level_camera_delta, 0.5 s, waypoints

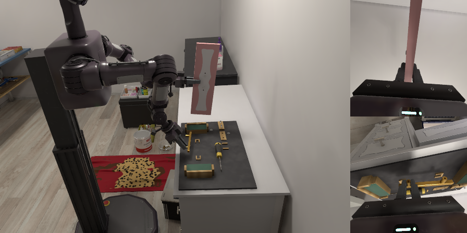R -12 793 1075, 53 85 -2, 13 -5 99, 11. L 83 541 1306, 99 12 -4, 4 0 100, 17. Base. Camera 863, -4 50 87, 100 7 0

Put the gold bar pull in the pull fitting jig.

R507481519539562496489 L500499500500500499483 B500500500
